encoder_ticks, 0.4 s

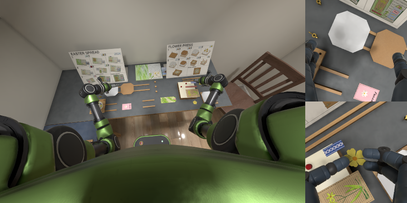R joints 36 12 91 43 -84 72, 579 -477 91, 42 -24 -88, -44 -90 3, 20, tips 0 -19 129, 12 18 130, -12 18 130. L joints 21 0 111 45 -85 85, 558 309 132, 47 9 -88, 33 -94 8, 126, tips 0 75 145, 12 -74 147, -12 -74 147. Torso joints 668. Base. Camera 93 -6 851, 41 -3 -91, -9 -100 0
2453,2185,3080,2532,1092,2868,20,0,-19,129,12,18,130,-12,18,130,2288,2052,3308,2562,1086,3020,126,0,75,145,12,-74,147,-12,-74,147,668,0,0,2048

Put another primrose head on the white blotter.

2472,2165,3094,2524,1188,3039,5,0,-17,128,12,16,130,-12,16,130,2288,2052,3307,2562,1086,3020,126,0,75,145,12,-74,147,-12,-74,147,668,0,0,2048
